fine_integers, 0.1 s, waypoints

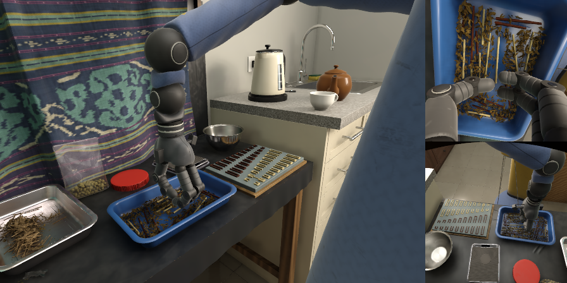R 571 139 35, 0 1 -100, -92 -39 -1, 5, tips 0 -14 159, 15 13 160, -15 13 160. Base. Camera 49 311 385, 83 -45 -34, -49 -87 -4
57111,13929,3510,-26077,17311,44,470,0,-1429,15885,1517,1280,15975,-1517,1301,16042,0,0,0

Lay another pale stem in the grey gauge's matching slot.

57209,13699,547,-26240,17241,98,545,0,-1428,15887,1517,1302,16042,-1517,1310,16035,1,-8,-4
